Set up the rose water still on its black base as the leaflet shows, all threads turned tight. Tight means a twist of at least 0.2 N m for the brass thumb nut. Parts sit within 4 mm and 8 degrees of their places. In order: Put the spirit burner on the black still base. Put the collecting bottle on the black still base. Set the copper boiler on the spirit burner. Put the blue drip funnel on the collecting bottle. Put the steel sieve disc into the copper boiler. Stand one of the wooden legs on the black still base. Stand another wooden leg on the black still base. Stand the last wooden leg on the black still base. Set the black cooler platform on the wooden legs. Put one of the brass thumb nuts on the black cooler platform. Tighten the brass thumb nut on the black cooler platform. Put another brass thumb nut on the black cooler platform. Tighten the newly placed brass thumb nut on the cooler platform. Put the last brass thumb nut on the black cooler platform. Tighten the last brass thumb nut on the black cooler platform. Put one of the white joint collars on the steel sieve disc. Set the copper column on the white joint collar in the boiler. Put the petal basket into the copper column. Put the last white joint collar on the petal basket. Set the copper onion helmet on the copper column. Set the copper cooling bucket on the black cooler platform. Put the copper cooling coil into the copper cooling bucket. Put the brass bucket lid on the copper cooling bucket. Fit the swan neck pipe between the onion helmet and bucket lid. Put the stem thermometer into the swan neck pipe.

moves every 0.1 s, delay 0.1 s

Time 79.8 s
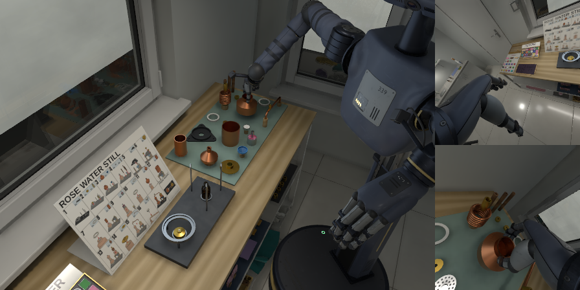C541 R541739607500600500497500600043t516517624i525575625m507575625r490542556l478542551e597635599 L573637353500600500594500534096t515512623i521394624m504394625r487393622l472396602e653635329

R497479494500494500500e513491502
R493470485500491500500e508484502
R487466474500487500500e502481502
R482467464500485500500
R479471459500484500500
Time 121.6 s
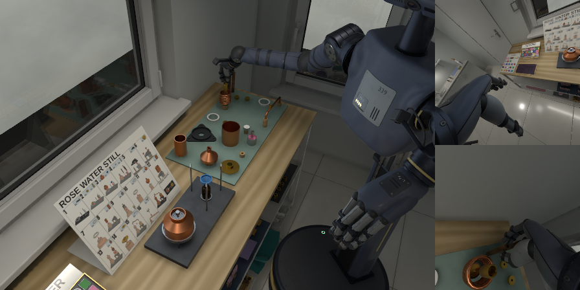C541 R515736636500600500463500593016t515531624i524562625m506562625r490540566l479539560e599679581 L573637353500600500594500534096t515512623i521394624m504394625r487393622l472396602e653635329

Rt500503500i500495500m500495500
Rt500504500i500494500m500495500
Rt500499500i500499500m500495500
Rt500501499i499498499m500499499
Rt501508498i499496498m500498498r500500499l500500499
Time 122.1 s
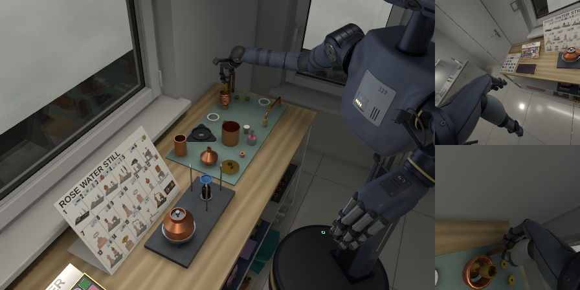C541 R515736636500600500463500593010t515531624i524558626m506555626r490540566l479539560e599679581 L573637353500600500594500534096t515512623i521394624m504394625r487393622l472396602e653635329

Rt502515496i498493498m500496498r500500497l500500497
Rt502517494i498492497m500494497l501500497
R500498500t501515495i498491497r500500497
R500491500i498490497m499493497r500500497l501501498
R500481500l501500498
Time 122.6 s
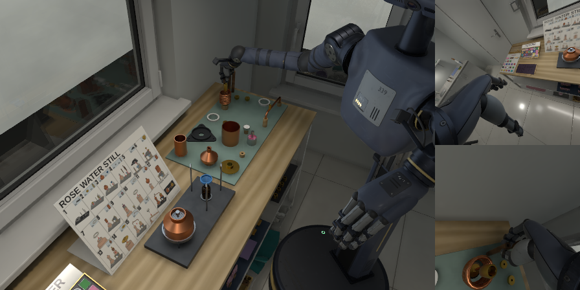C541 R515734636500600500463500593006t515535624i524557626m506555625r490540562l479540556e599678581 L573637353500600500594500534096t515512623i521394624m504394625r487393622l472396602e653635329

R500471500r500500497l500500498
R500462500500499500500
R500454498500496500500m500494497r500501497l500500498
R498449494499493500500e506483512
R496449488499491500500r500501498l500501498e504483511
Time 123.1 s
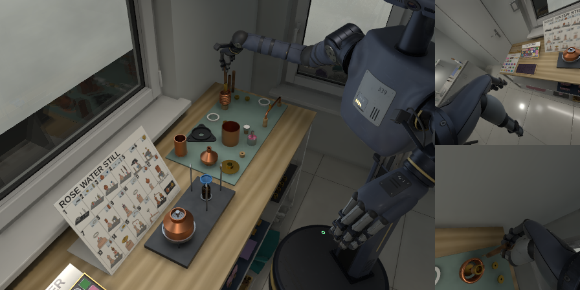C541 R515712635499600500458500591006t515535624i524556626m506555625r490541558l479540553e602672586 L573637353500600500594500534096t515512623i521394624m504394625r487393622l472396602e653635329

R494452481500490499500e501486508
R491460471500490499500e499490505
R488469462500489500500r499501499l500501499e497494503
R485482455500488500500e496497502
R484494451499488500500e495499501
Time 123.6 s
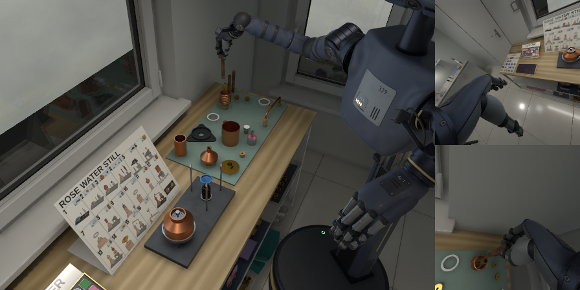C541 R509693617500600501440499580006t515535624i524556626m506555625r490542556l478541551e602668589 L573637353500600500594500534096t515512623i521394624m504394625r487393622l472396602e653635329

R484502449499487500500
R484506449499487500500
R485507450499486500500
R485507449500486500500
R485507449500486500500e488495501
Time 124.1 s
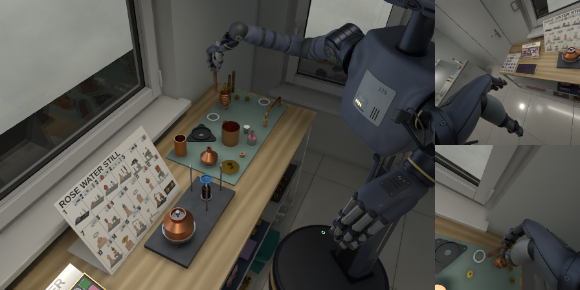C541 R501696589500600501422500562006t515535624i524556626m506555625r490542556l478542551e597668588 L573637353500600500594500534096t515512623i521394624m504394625r487393622l472396602e653635329

R486506449499485500500e486493502
R487507449499485500500e484493501
R487507449499485500500t500514495i498491496r500501499
R487506449499486500500
R487506448499486501500
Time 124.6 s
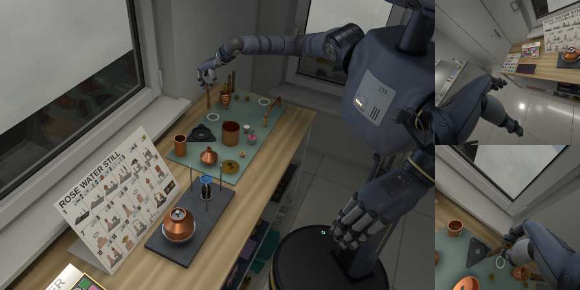C541 R493700561501600500408500538006t515535624i524556625m506555625r490543556l478542551e587664589 L573637353500600500594500534096t515512623i521394624m504394625r487393622l472396602e654635329

R488505448499486501500
R489503448499486500500
R490500448500486500500
R490499447499486500500
R491497447499487500500
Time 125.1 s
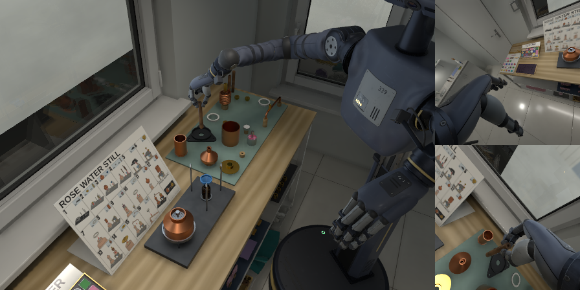C541 R487701532501600500401501512006t514535624i524556625m506555625r490543556l478542551e572666581 L573637353500600500594500534096t515512623i521394624m504394625r487393622l472396602e654635329

R492495447499488501500
R494493447499489501500
R495491448500489500500
R495490448500490500500
R495490448499491500500
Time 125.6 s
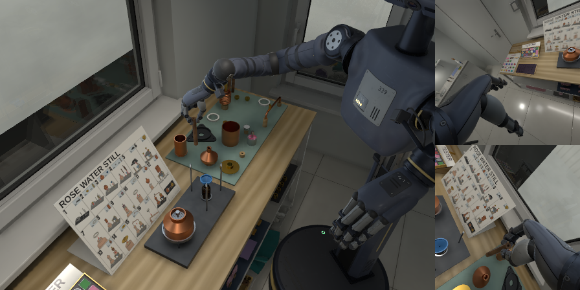C541 R484697503500600500400500491006t514535624i524556625m506555625r490543556l478542551e557675564 L573637353500600500594500534096t515512623i521394624m504394625r487393622l472396602e654635329

R496490450499492500500
R496491455500493500500
R498493466500495501500
R499496478499497501500
R500499490
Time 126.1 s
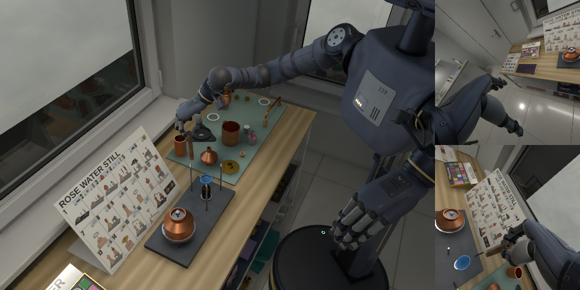C541 R482693481500600500402500480006t514535624i524556625m506555625r490543556l478542551e547677548 L573637352500600500594500534096t515512623i521394624m504394625r487393622l472396602e654635329

hold
R500500500500500500500
hold
R500500500
R500502500
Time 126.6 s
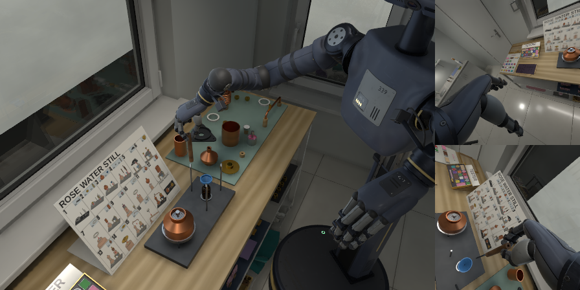C541 R482693480500600500402500479006t514535624i524556625m506555625r490543556l478542551e547677547 L573637353500600500594500534096t515512623i521394624m504394625r487393622l472396602e654635329

R500504501499500501500
R500505501t500514496m500495498
R500504501
R500504501500500501500
R500505500
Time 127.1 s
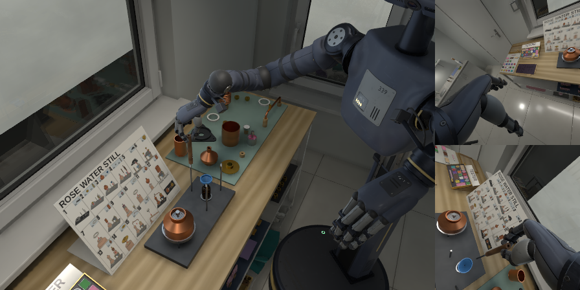C541 R481695481498600499402498479006t514535624i524556625m506555625r490543556l478542551e548678548 L573637353500600500594500534096t515512623i521394624m504394625r487393622l472396602e654635329

R500505500
R500504500
R500504500
R500504500
R500504500
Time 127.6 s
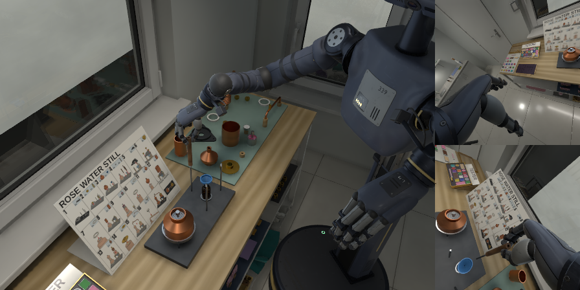C541 R481698481498600499402498479006t514535624i524556625m506555625r490543556l478542551e549679548 L573637353500600500594500534096t515512623i521394624m504394625r487393622l472396602e654635329

R500504500
hold
hold
hold
R501509500
R501519500
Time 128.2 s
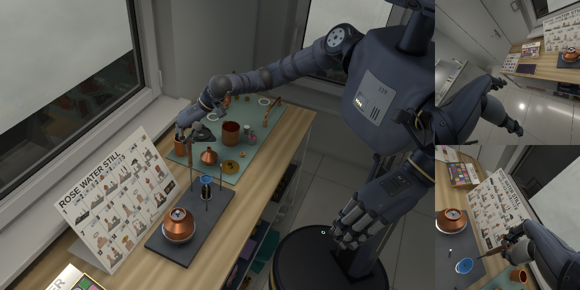C541 R481699481498600499402498479006t514535624i524556625m506555625r490543556l478542551e550680549 L573637353500600500594500534096t515512623i521394624m504394625r487393622l472396602e654635329

R500528500
R500532500
R500534500
R500535501
R500535500
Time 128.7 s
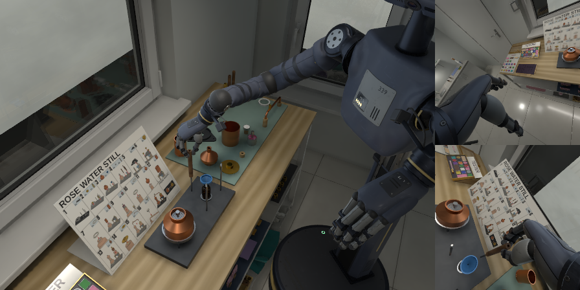C541 R482714481498600499402498479006t514535624i524556625m506555625r490543556l478542551e555684549 L573637353500600500594500534096t515512623i521394624m504394625r487393622l472396602e654635329

R501533500
R500528501e507505501
R500522500
R500515501
R500509500
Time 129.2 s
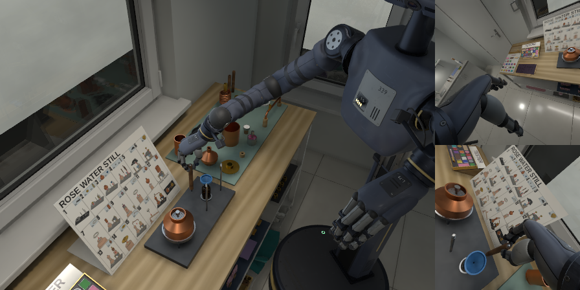C541 R482731481498600499402498479006t514535624i524556625m506555625r490543556l478542551e559688548 L573637353500600500594500534096t515512623i521394624m504394625r487393622l472396602e654635329

R500504500
hold
hold
Rt501511496i499494498m500496498
Rt500504499i500498499m500498499
Rt500499500i500501500m500501500
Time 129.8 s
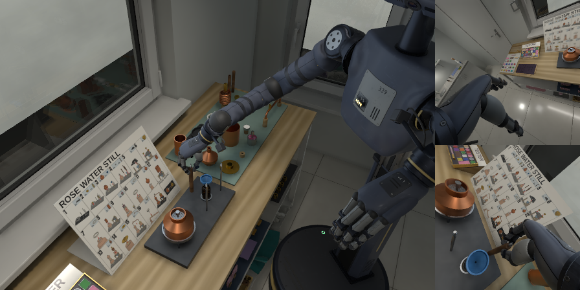C541 R482733481498600499402498479006t514535624i524556625m506556625r490543556l478542551e559689548 L573637353500600500594500534096t515512623i521394624m504394625r487393622l472396602e654635329

Rt500498500i499502500m500502500
Rt500497500i499503500m500503500
Rt500496500i500504500m500504500
Rt501492500i500510500m500510500r500500503l500499504
Rt501495500i500508500r500499503l500499503
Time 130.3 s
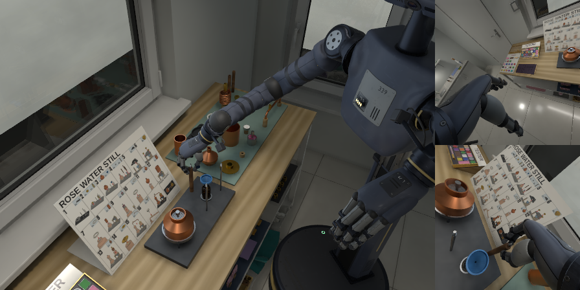C541 R482733481498600499402498479016t514530624i524561625m506560625r490543556l478541551e559689548 L573637353500600500594500534096t515512623i521394624m504394625r487393622l472396602e654635329

Rr500498507l501498506
Rr500499503l501500503
Rr500500502l500500503
Rm501500500r500500502l500500502
R500499500
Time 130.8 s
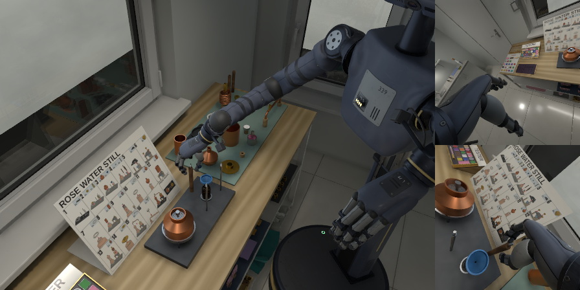C541 R482733481498600499402498479027t515526624i524568625m506568625r490541562l478540558e559689548 L573637353500600500594500534096t515512623i521394624m504394625r487393622l472396602e654635329

R500491500r500500502
R500481500r500500502l501500501
R500470501500503500500
R501462502500507500500
R502454504500509500500r500499501l500499500
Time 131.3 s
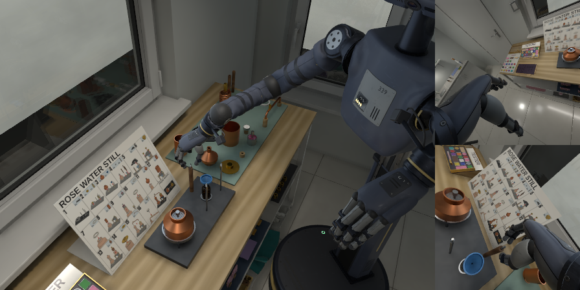C541 R482721481498600499401498485027t515526624i524568625m507568625r490541565l479540559e557687548 L573637353500600500594500534096t515512623i521394624m504394625r487393622l472396602e654635329

R503449507500509500500
R505448513500509499500e486486504
R508450519500509499500
R511456528500509499500
R515463536500509499500
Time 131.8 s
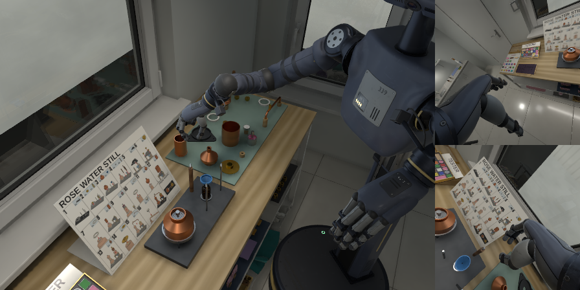C541 R485694490498600499400498502027t515526624i524568625m507568625r490540566l478539559e552680552 L573637353500600500594500534096t515512623i521394624m504394625r487393622l472396602e653635329

R518473543501509499500
R519483548501508499500
R520492551500508499500
R520497552500508499500
R519499552501508499500
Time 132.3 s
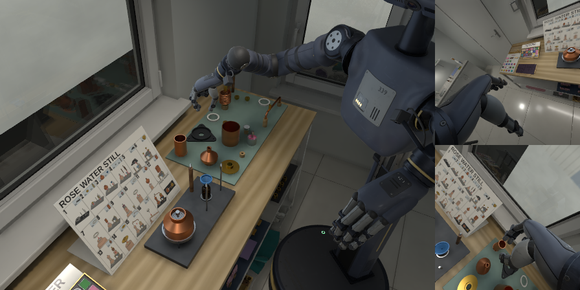C541 R496685516498600499402498518027t515526624i524568625m507568625r490540566l478539559e563674571 L573637353500600501594500534096t515512623i521394624m504394625r487393622l472396602e653635329

R518500551501508499500
R517500551500507499500
R515500552500507500500
R514500553501507500500
R513501553501507499500
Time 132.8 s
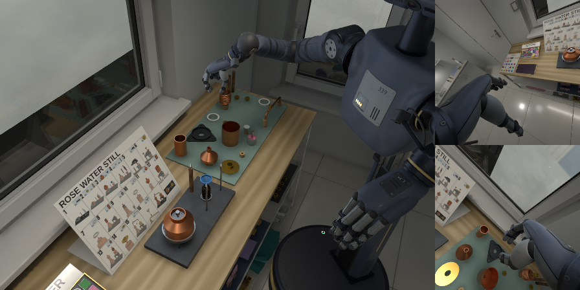C541 R505685545498600499405499531027t515526624i524568625m507568625r490540566l478539559e586670585 L573637353500600501594500534096t515512623i521394624m504394625r487393622l472396602e653635329

R512502554501507499500
R511503554501507499500
R511504554500506500500
R510505554500506500500
R509506554501506499500
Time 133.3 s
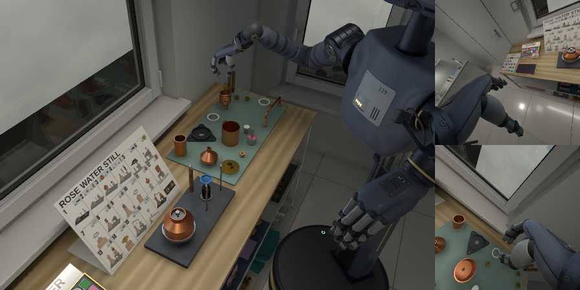C541 R511686574499600499410499543027t515526624i524568625m507568625r490540566l478539559e603677583 L573637353500600500594500534096t515512623i521394624m504394625r487393622l472396602e653635329

R508508554501506499500
R508510553501505500500
R508510553501505500500e512499500
R507511553501505500500e509497502
R507513553500505500500
